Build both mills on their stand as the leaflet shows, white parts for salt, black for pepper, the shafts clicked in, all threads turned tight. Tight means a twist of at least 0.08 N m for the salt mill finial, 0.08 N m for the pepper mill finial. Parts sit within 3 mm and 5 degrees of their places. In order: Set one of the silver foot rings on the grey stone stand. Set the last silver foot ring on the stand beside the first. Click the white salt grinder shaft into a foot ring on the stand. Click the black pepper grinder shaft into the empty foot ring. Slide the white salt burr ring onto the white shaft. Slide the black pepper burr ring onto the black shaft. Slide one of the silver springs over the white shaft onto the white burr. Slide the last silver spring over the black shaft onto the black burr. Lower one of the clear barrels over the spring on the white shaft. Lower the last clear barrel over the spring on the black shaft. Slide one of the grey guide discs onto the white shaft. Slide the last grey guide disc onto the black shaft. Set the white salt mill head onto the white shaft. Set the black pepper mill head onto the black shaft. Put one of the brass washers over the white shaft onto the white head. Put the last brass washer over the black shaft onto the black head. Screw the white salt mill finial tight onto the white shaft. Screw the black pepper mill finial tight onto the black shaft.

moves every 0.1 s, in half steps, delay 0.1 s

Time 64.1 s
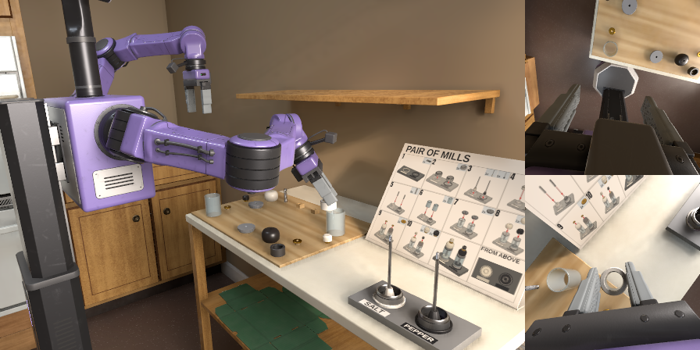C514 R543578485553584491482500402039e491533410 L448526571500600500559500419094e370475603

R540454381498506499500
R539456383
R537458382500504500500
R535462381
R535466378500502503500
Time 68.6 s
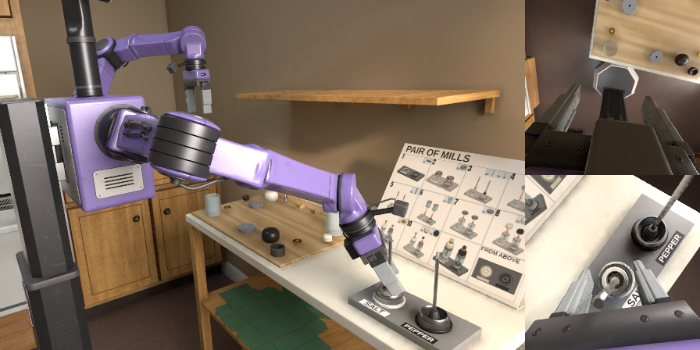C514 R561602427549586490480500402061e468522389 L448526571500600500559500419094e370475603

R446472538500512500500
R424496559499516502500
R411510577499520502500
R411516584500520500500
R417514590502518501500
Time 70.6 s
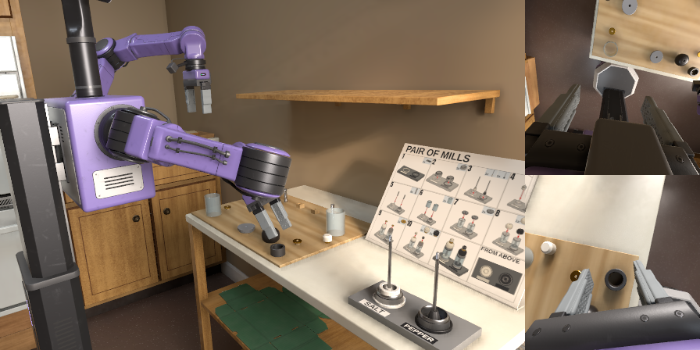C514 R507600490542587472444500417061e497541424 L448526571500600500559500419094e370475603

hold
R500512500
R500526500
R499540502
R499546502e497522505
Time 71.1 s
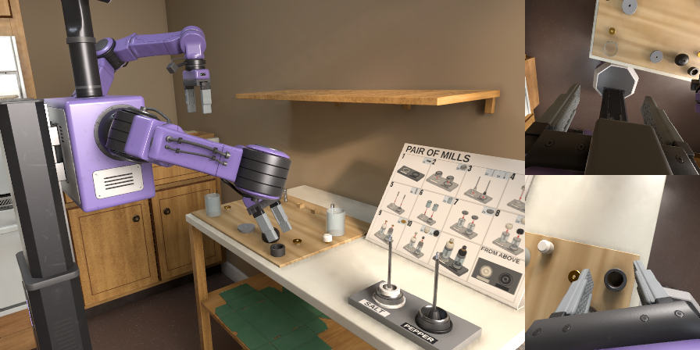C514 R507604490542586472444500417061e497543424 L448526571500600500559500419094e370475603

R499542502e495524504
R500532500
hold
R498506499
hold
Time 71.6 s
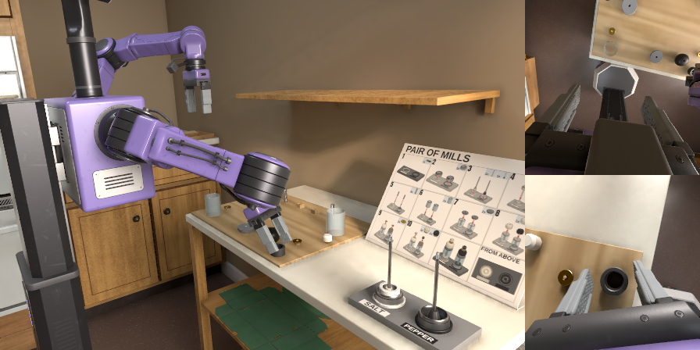C514 R507611490542587472444500417061e496546425 L448526571500600500559500419094e370475603

hold
hold
R500500500500500500466
hold
hold
hold
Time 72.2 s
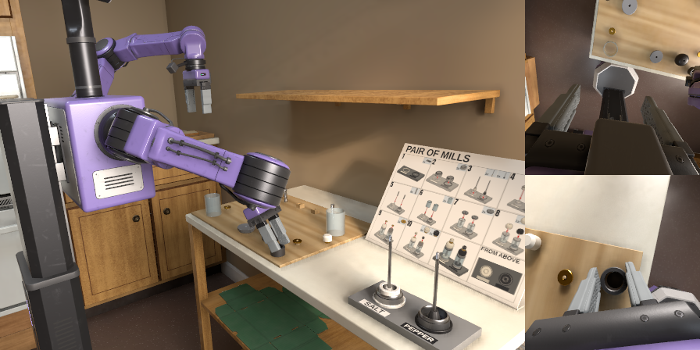C514 R507611490542587472444500417039e496546424 L448526571500600500559500419094e370475603

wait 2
R501478498
R506456495500498500500
R527436475500494497500
R548430453496490495500
R568430431495486494500
R580434422494484491500
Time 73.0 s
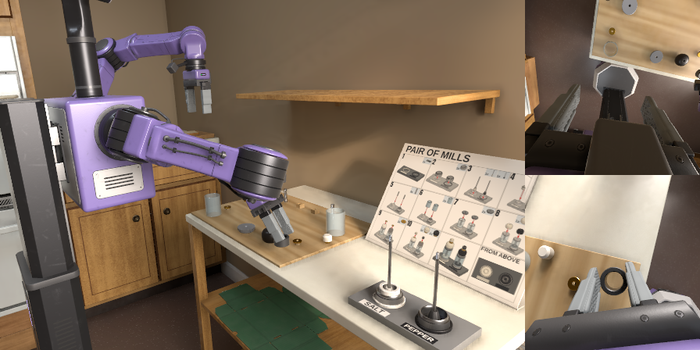C514 R513599485544586473448500415039e493538415 L448526571500600500559500419094e370475603

R583436417494484491500
R583438417494486491500
R582438416496488492500
R583440414497488490500
R581440413497488490500
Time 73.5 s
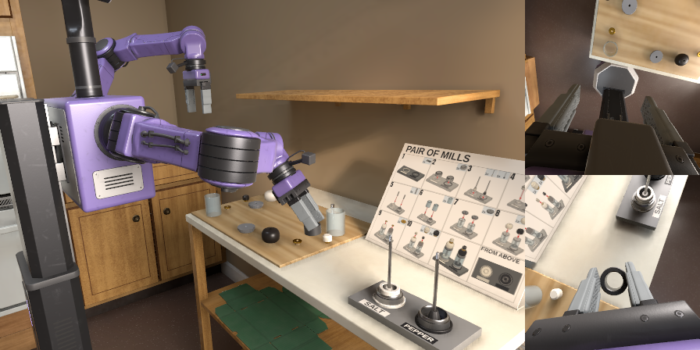C514 R532585466552582476458500409039e480527397 L448526571500600500559500419094e370475603

R581440410497490490500e438466456
R578442410497490493500e443470462
R577444408498492496500e450474470
R576448407500492497500
R575450404498492499500
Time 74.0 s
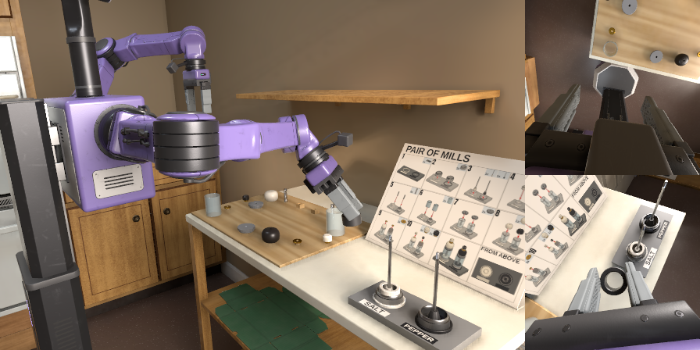C514 R550572445558578479465500406039e468521389 L448526571500600500559500419094e370475603

R570458400500490503500
R570464398501490506500
R567474395504490508500
R563488393504488512500
R556508400504486515500
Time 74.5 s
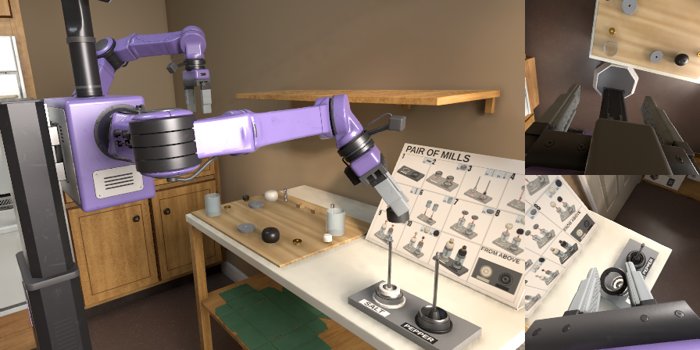C514 R567563421556581484473500404039e464521387 L448526571500600500559500419094e370475603

R547528413504486515500
R530538443502490511500
R515544469
R503556492500498503500
R498568499
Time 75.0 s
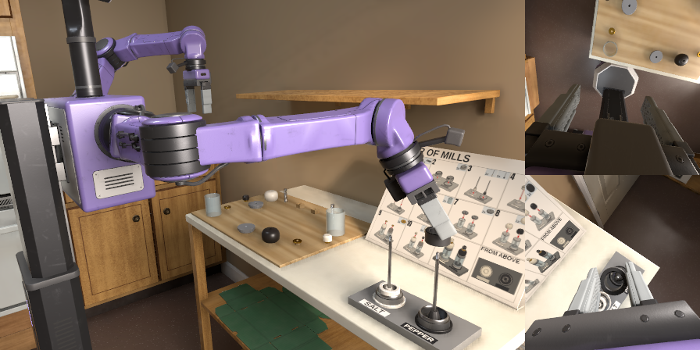C514 R575570406550586490480500402039e467523389 L448526571500600500559500419094e370475603

R499584502
R500596500
R500602500
R497596500
R496578502
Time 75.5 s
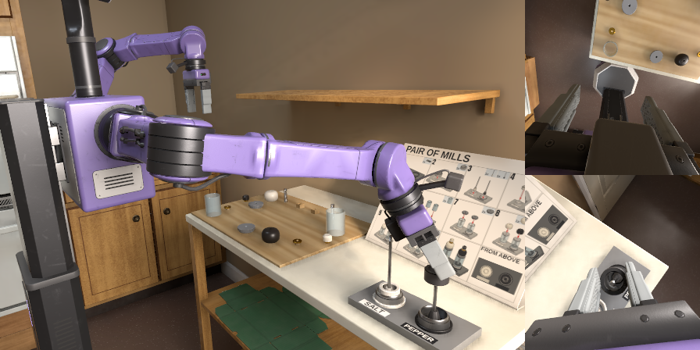C514 R575591406549587490480500402039e469524390 L448526571500600500559500419094e370475603

R497556500
R499530502
hold
hold
hold
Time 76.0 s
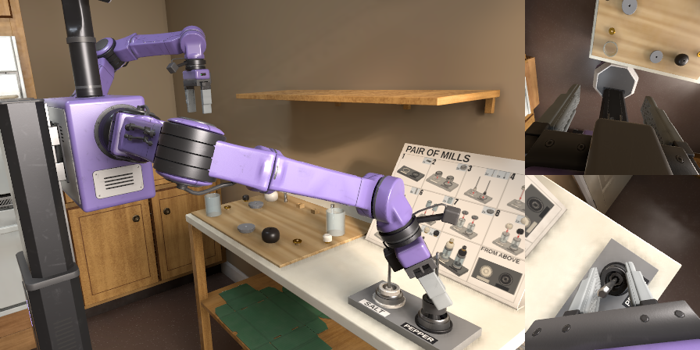C514 R575601406549586490480500402039e471525391 L448526571500600500559500419094e370475603

hold
R498502499
R500508497
R500516497
R500520500
R500522500
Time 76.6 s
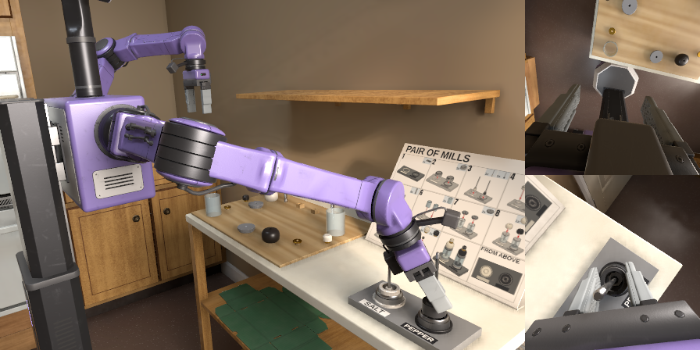C514 R575603406549586491480501402039e472525391 L448526571500600500559500419094e370475603

R498520499
R500512500
hold
hold
hold
R499500502500500500514
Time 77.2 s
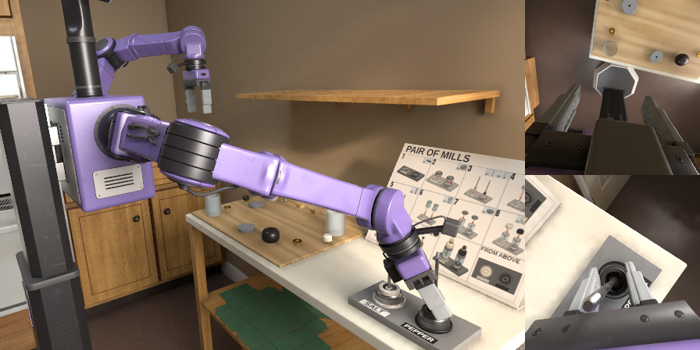C514 R575606406549586490480500402039e473526392 L448526571500600500559500419094e370475603

hold
hold
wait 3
R500480500
R498456499
R497430500500502500500e481484489
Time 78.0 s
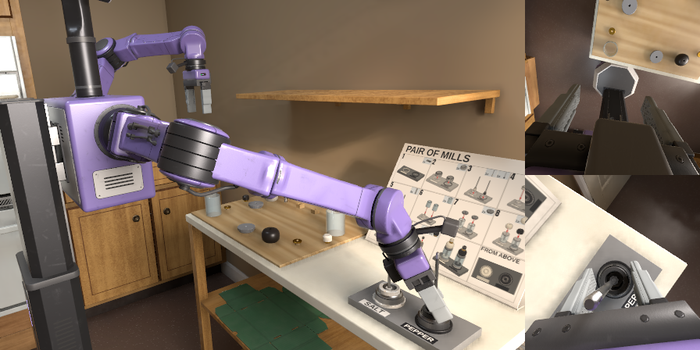C514 R575604406549586490480500402053e471525391 L448526571500600500559500419094e370475603

R493416503500504497500e478480489
R482402512497514490500
R467400523495524487500
R455404532494532481500
R449420537492536477500
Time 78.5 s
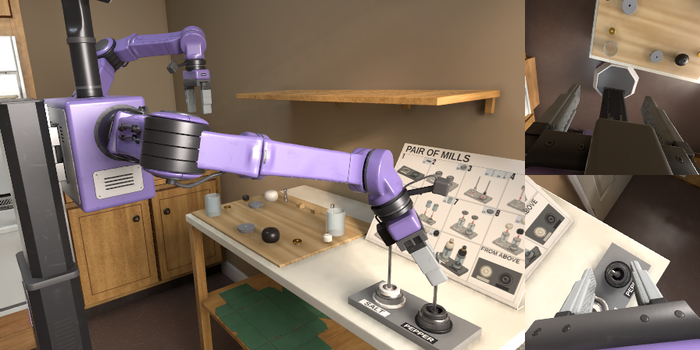C514 R570584408553583484471500404053e464521387 L448526571500600500559500419094e370475603

R444438544489536478500
R444450551487536476500
R441460559486536475500
R440466568484534474500
R435476582481530475500
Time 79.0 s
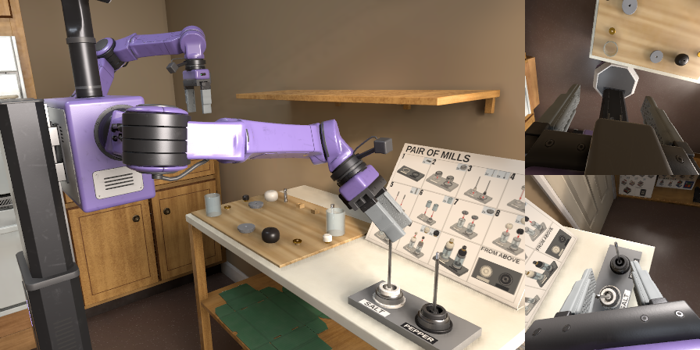C514 R557570420560570461445500416053e463519387 L448526571500600500559500419094e370475603

R436484594480526476500
R443492609480516476500
R453502616482506480500
R462512623486494485500
R472518627489484488500
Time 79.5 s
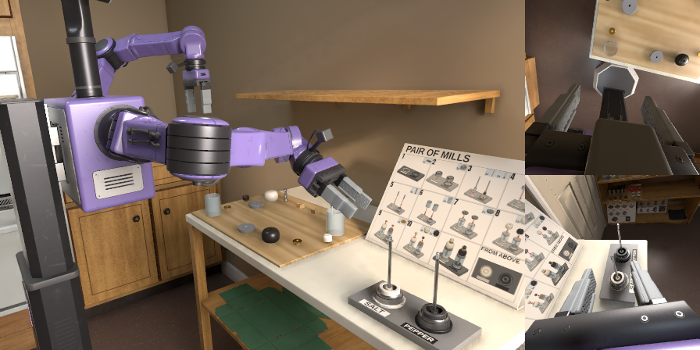C514 R544568442565551444434500425053e480528398 L448526571500600500559500419094e370475603

R481524631493472493500
R490528632496464495500
R496528627498458499500e538538557
R498528621502456501500e528534547
R501526613504454505500
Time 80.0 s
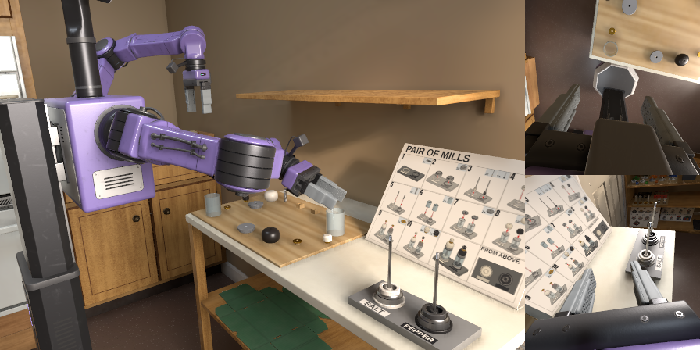C514 R541573472579546459455500411053e492537413 L448526571500600500559500419094e370475603

R503524607503454507500
R505522604501454508500
R504520596501456508500
R503512566503468507500
R500504532
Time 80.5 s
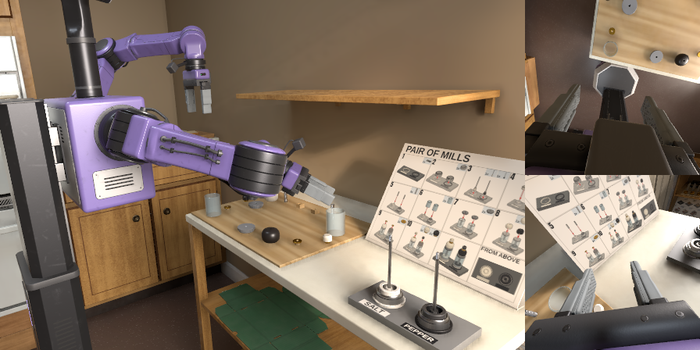C514 R542579496585551488487499401053e496539419 L448526571500600500559500419094e370475603

hold
R500500500
hold
R501502506500498500500
R501506533500484503500
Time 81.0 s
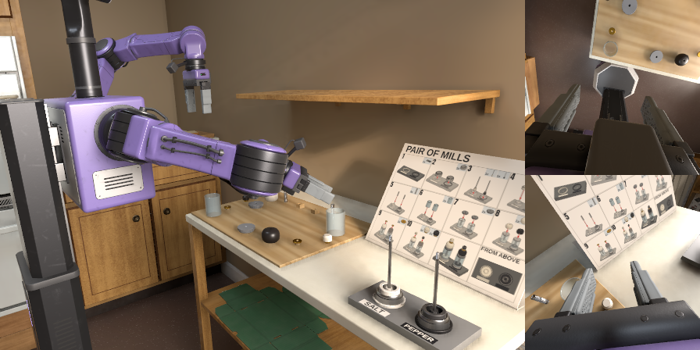C514 R542579498585552492491500400053e496539419 L448526571500600500559500419094e370475603

R500512566500470507500e506510516
R501514589500460510500
R499516595499456512500
R498514596498456513500
R495514594498456513500
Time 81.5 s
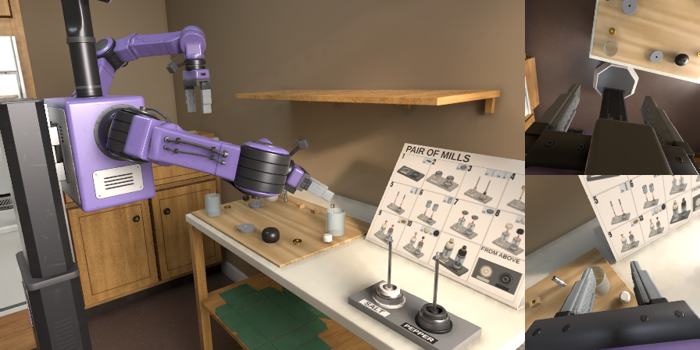C514 R542582514581557513516499401053e498540424 L448526571500600500559500419094e370475603

R492512595498456513500
R491510596497454515500e512504535
R488508600495454514500
R486508600494456515500
R482508602492456514500
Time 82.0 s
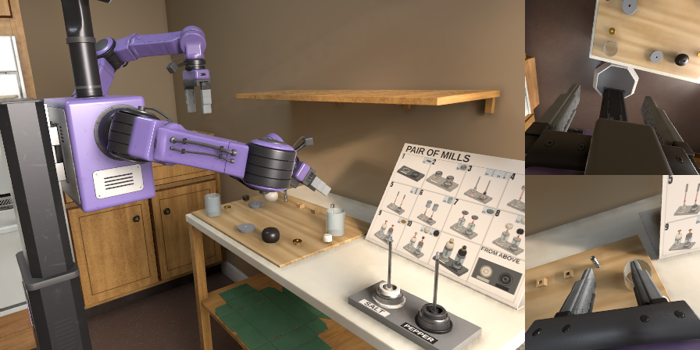C514 R540585538564567538552500414053e501540434 L448526571500600500559500419094e370475603

R479508605491458513500e514502571
R475506612491458513500e511504581
R470506616488458514500e508504593
R465506619488458514500e503496603
R460506623486460512500e495498614
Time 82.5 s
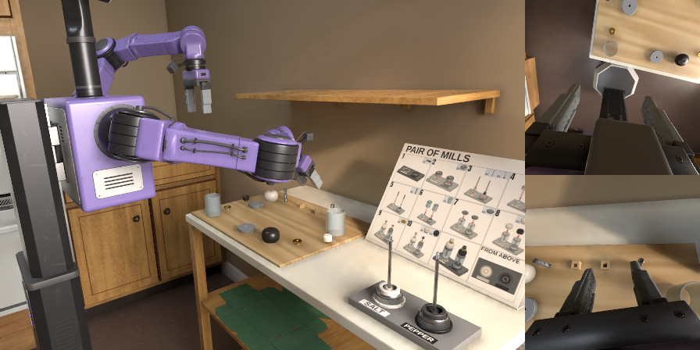C514 R535587561544576548574500433053e504541454 L448526571500600500559500419094e370475603

R454506624488466511500e486498624
R450510624486470510500e473498628
R445518620487476508500e461500629
R443530612488482506500e448506625
R446548594492490504500e444514607
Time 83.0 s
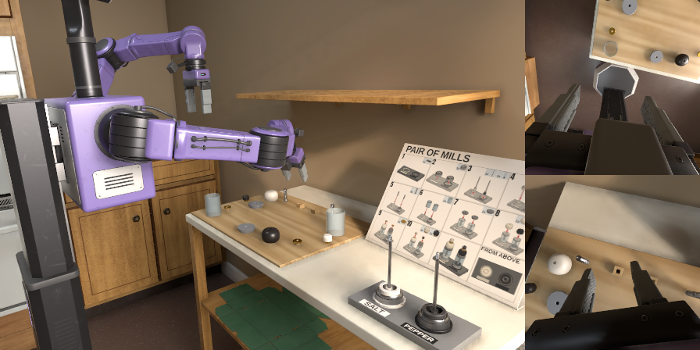C514 R525590589525584547588500453053e497541483 L448526571500600500559500419094e370475603

R454560573495494504500e446520584
R472560544e459522554
R485548521500500500500e475520529
R497528505
R497512500
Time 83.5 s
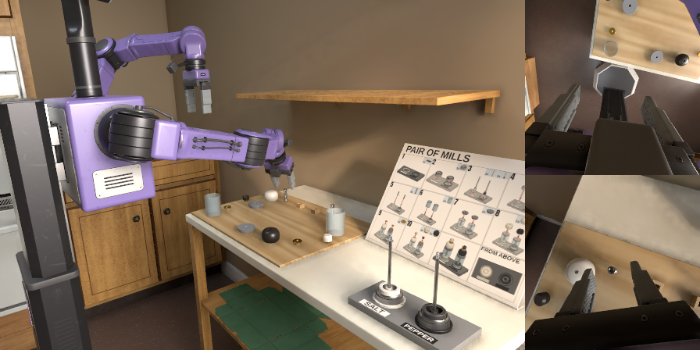C514 R517603602522587545590500456053e488545495 L448526571500600500559500419094e370475603

hold
hold
R502514501500500500480
R502528501
R502542501
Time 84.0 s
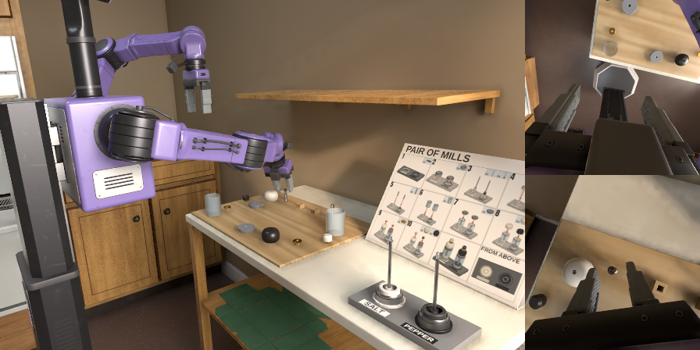C514 R517606602522587545590500456033e488545496 L448526571500600500559500419094e370475603

R500546500
R500542500
R500532500
R501518498
hold
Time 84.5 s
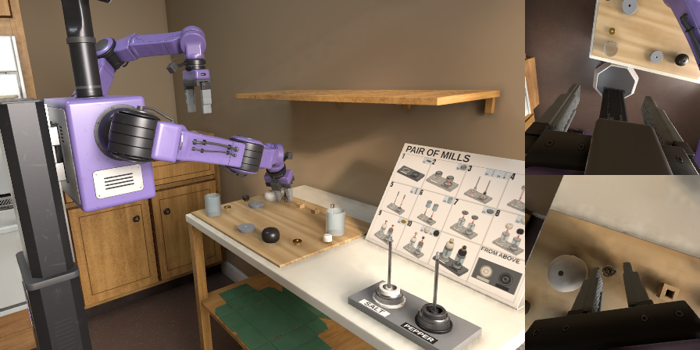C514 R517614602522587545590500456033e485548497 L448526571500600500559500419094e370475603

hold
hold
R500500500500500500467
hold
hold
hold
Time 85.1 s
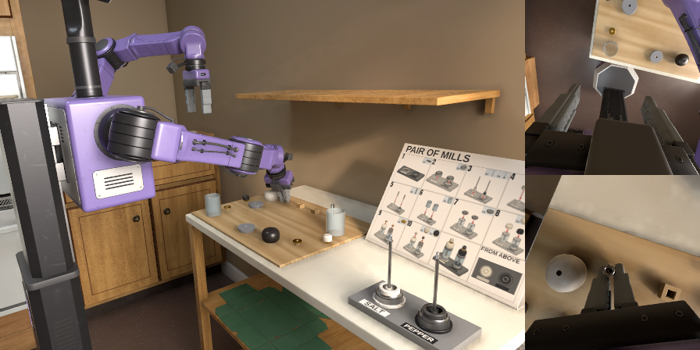C514 R517614602522586545590500456011e485548497 L448526571500600500559500419094e370475603

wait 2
R500480500
R500458500e511488491
R501434498e518480488
R501426491e524474483
R505422465496504502500e538470460
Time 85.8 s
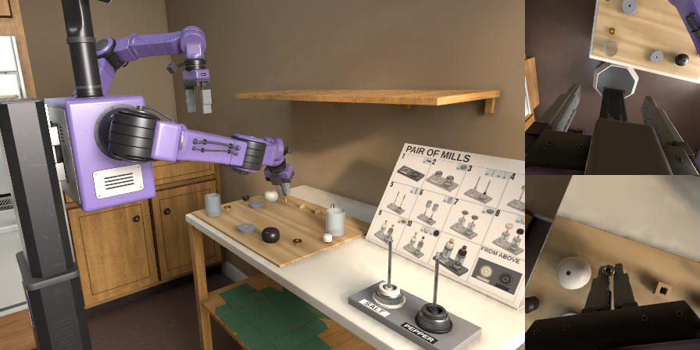C514 R517604601522586545590500456011e488545495 L448526571500600500559500419094e370475603

R511428429493508503500
R517438399491510506500
R520450382488512506500e552476402
R521464373487514508500
R522470371487516508500
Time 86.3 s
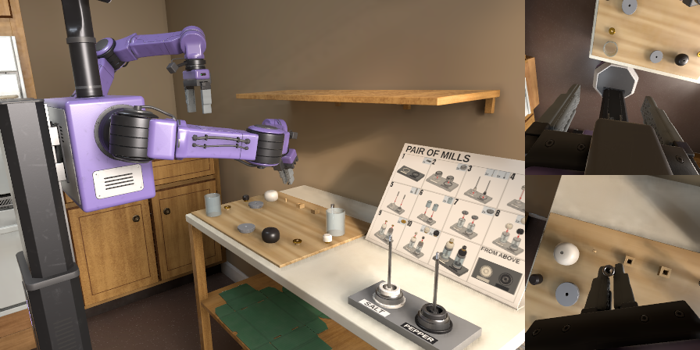C514 R521590580523590538586500449011e500539475 L448526571500600500559500419094e370475603

R522476371487516508500e527480399
R522480369489516509500e519482396
R522482369490518507500e512482396
R525484368490520507500e505478396
R525486368490520507500e497484400
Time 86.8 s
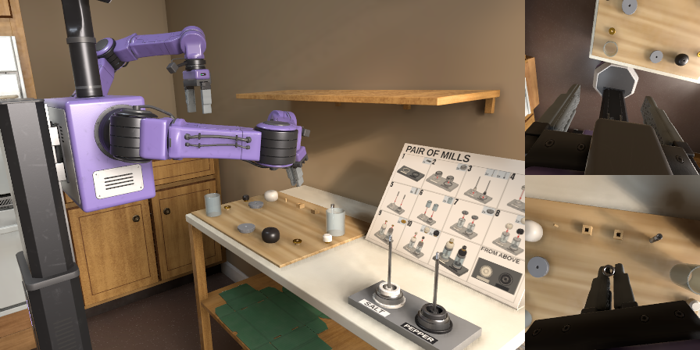C514 R526585550522593529578500437011e505534451 L448526571500600500559500419094e370475603

R526488369490520507500e490486400
R526488369493520507500e482488397
R528490370495522504500
R529490369498522503500
R531488370499522502500
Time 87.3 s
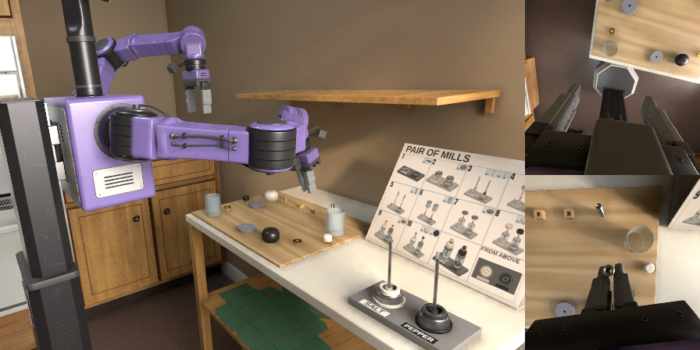C514 R532582520523595521567500425011e500531427 L448526571500600500559500419094e370475603

R532488371500522500500
R534486372501522498500
R536486373501520496500
R536484373502520494500
R536482373503518492500
